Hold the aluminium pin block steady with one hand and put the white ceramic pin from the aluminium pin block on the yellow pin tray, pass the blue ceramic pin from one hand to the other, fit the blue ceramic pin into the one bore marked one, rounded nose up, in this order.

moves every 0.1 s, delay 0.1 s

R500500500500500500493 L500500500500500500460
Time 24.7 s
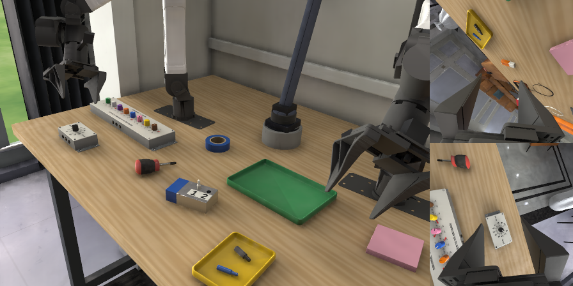C527 R422582464503582443432460439075 L550583365452570448586548485075

R500500500500492506500 L498500502503498500460
R500500500499479514500 L495501506508495499460
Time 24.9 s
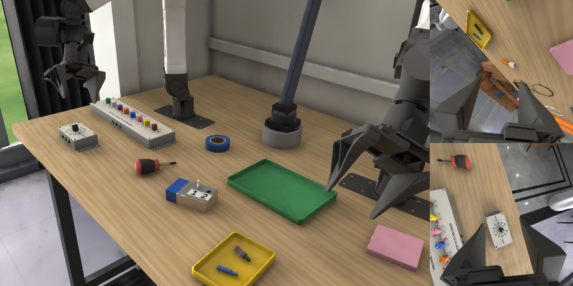C527 R422582464503582443433459438068 L549583365452570448586548485075

R500500500498464525500 L489501510514493499500
R499500499498450535500 L482500515518493498500
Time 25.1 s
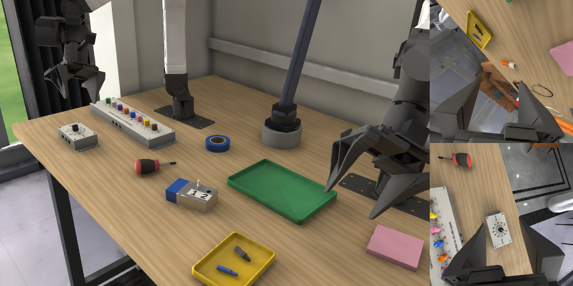C527 R422582464503582442445453431068 L548585367453574452587548489075

R498499499497440543500 L476496516520492499500
R499500500497434547500 L472495517521492499460
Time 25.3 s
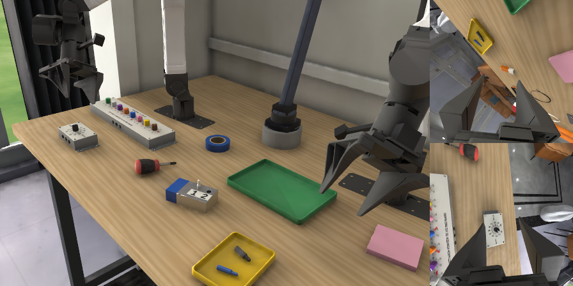C527 R422582464503582442465447423068 L545584369454577457587548493043

R498501502498430549500 L471496517523491499500
R498502503498429550500 L471496518524491499500
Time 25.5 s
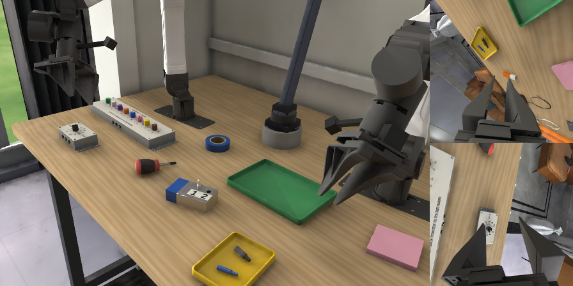C527 R423582463503581442500442419068 L541584371455581464588548498026

R497502504499429551500 L472497518524491499500
R496501505498429551500 L472497519524491500500
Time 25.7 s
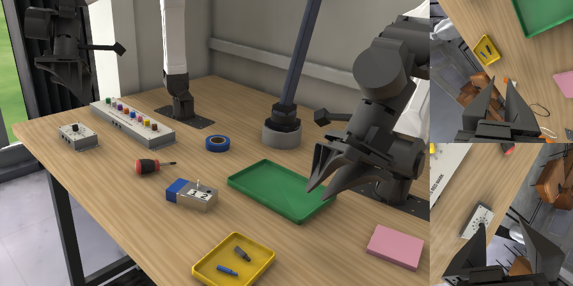C527 R423583463504581442536444425068 L537584373457586471588547506026

R495499505498429552500 L470496521524492500500
R494495505497428553500 L468496523525493500500
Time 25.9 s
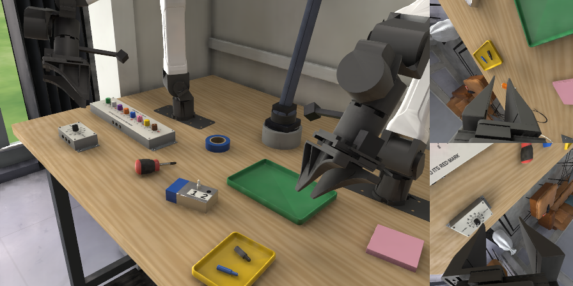C527 R423584463505581442566454441068 L534584375459588478589545513026

R495495504497431552500 L467495524525493500500
R497497504498435548500 L466494523525493500500
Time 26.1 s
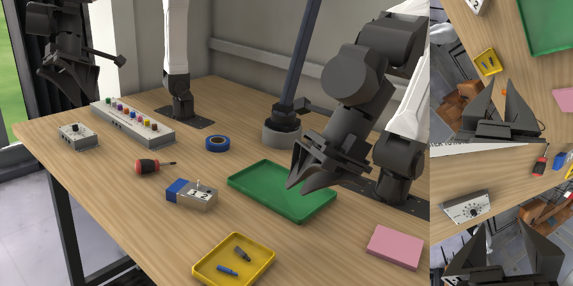C527 R422582463503581441593477472068 L528585378460591488589541521026

R504503499500444539500 L467494523525493500500
R511507490501453530500 L467494523526493500500
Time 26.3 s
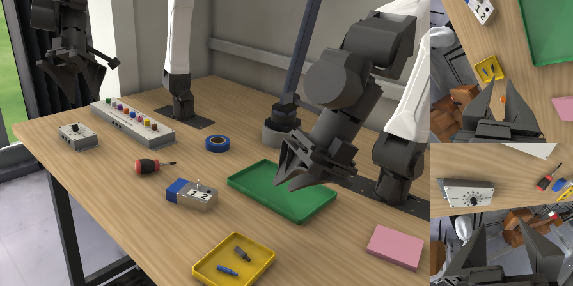C527 R423581463503581441599490491068 L525584380461592494588539526026

R521509476501460521500 L468494522526493500500
R531508463501463515500 L468494522526493500500
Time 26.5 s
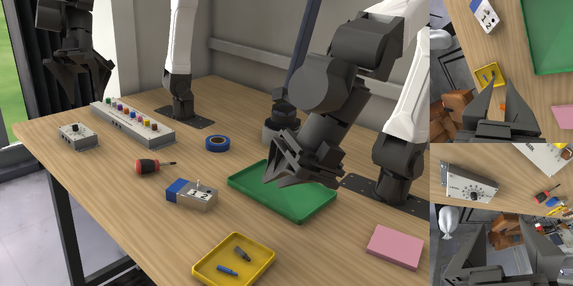C527 R425583461506582443599500511068 L521585383462592503588535532026

R539505454500466510500 L468494522526494500500
R543503449499467508500 L467493523525494500500
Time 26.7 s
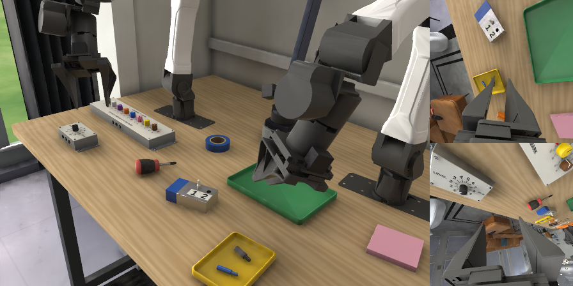C527 R431584454513582445596505529068 L518585385463592511587531538026

R547503448499469505500 L466493523525494500500
R548504447500470503500 L465493523525494500500
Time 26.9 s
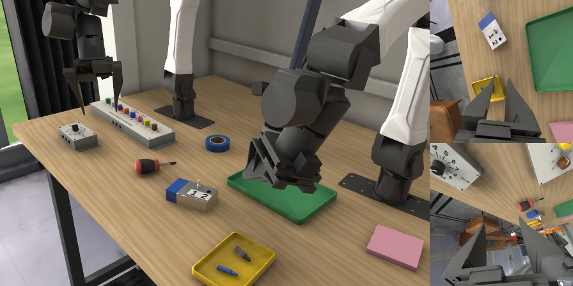C527 R439584447520582447590507544068 L514585387463591519587526542026

R548505447501471502500 L465493522525494499500
R547503447501472502500 L465493522526494499500
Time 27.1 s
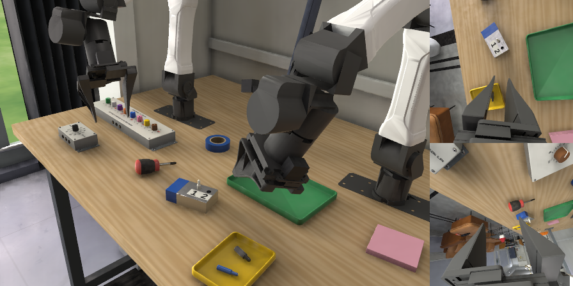C527 R447585440529583452582505556068 L509585390463589527586521546026

R547501448501473503500 L465494521525494500500
R547501450501473502500 L465494521525494500500
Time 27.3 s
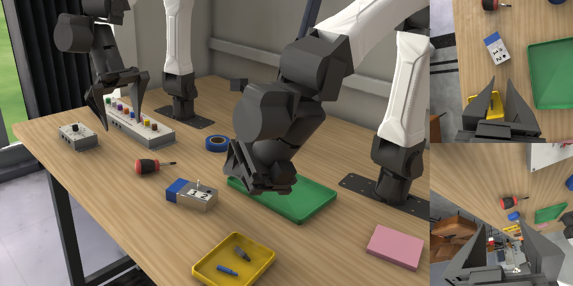C527 R454586433535583457574504567068 L505585392463586535585516550026

R546502448501474503500 L466497520523494501500
R546503445500475503500 L465501518520494501500
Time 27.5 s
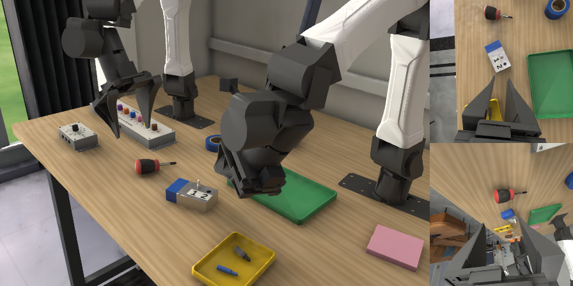C527 R461586425540583461564505576068 L502585395464583543584509553026

R544510449501478503500 L467508517516496502500
R542519458501481502500 L472515517512497501500
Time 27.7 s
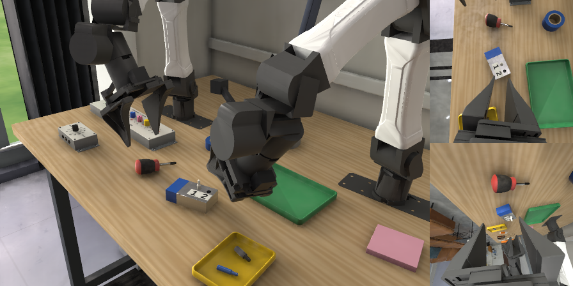C527 R470586415544583467553506585068 L498587398464579549583503556026

R534524470501486502500 L479518516509498501500
R523522478500490502500 L487517515507499500500
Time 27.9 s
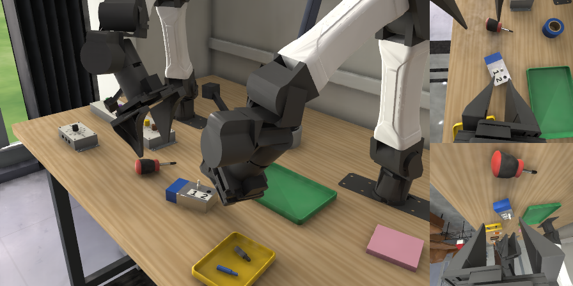C527 R475589412546584471548504588068 L496589399464578551583502556026

R513514482 L494515513
hold
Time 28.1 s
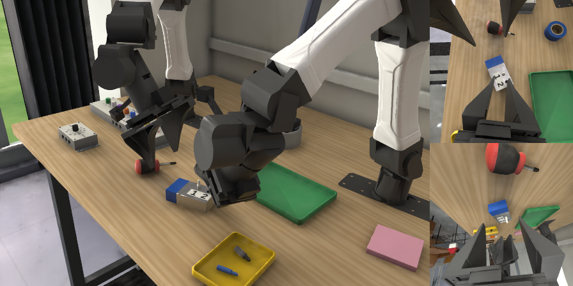C527 R478593411548584474545502590068 L494590401463577552583502556026

hold
hold
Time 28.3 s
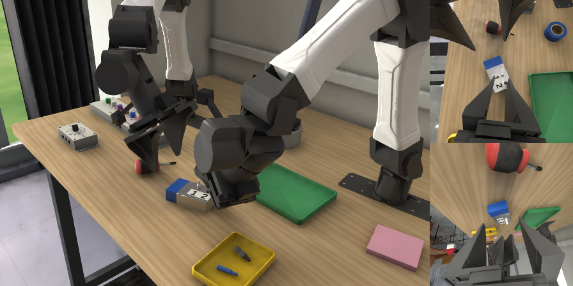C527 R478593410548584474544503590068 L494591401463577552583501556026

hold
hold
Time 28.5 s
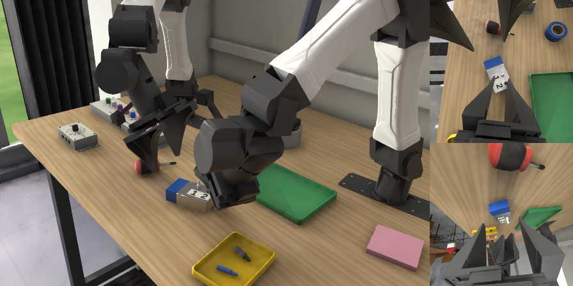C527 R478593410547584473544504590068 L494591401463577552582502557026

R499502490497498502500 L499507507
R501509489496497503500 L496512508506498497500
R503518487496496503500 L492519511507497496500
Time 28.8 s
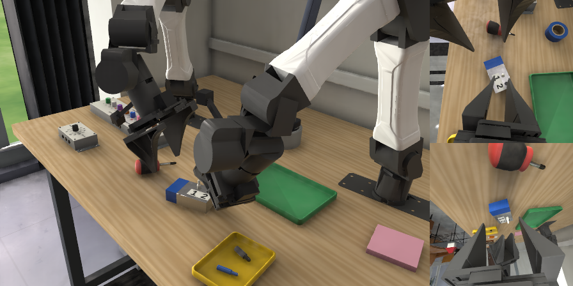C527 R478593409547584473544504590068 L494591401462577552582502557026

R506528488496495503500 L492527514509496494500
R510538492498494503500 L494532517509496492500
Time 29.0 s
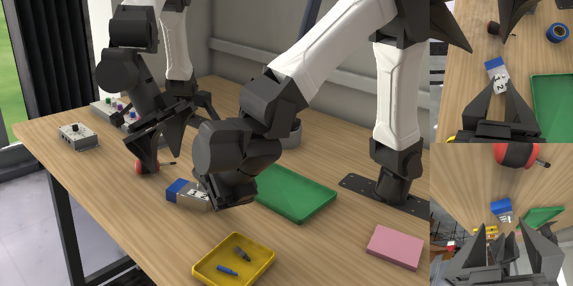C527 R478593407547583471543508590068 L493593402463576553582499558026

R511544497501493503500 L497532518509496492500
R511543499502493503500 L499528517508497493500
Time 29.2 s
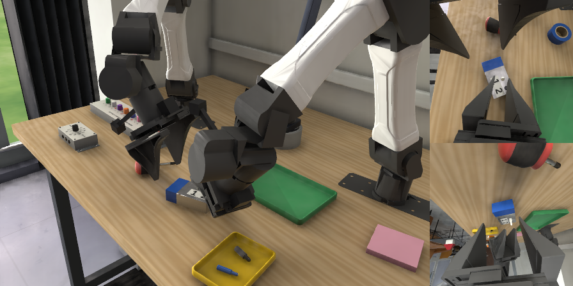C527 R480598407547584472540507591068 L492598404465576555581494559026

R510537499 L499520513507498495500
R508530500501495502500
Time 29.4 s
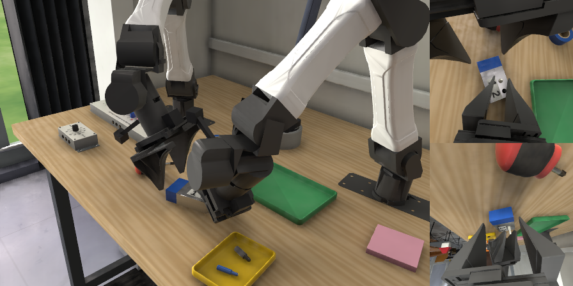C527 R482603407548584475538506592068 L493601405467576556580491560026

R506523501
hold
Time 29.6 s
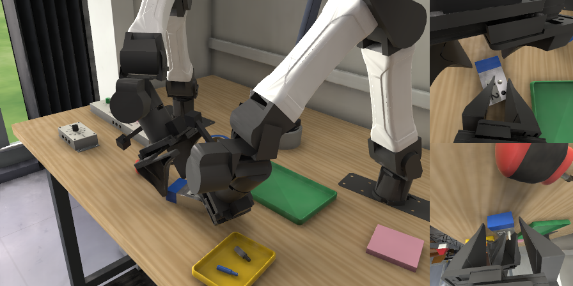C527 R483606407548584475537506593068 L492602406467576556579490560026

hold
hold
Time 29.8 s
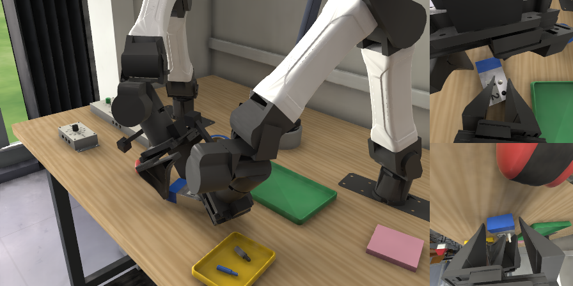C527 R483606407548584475536507593068 L492602406467576556579490560026

hold
hold
R501511503502498502476 L500505506503500499474
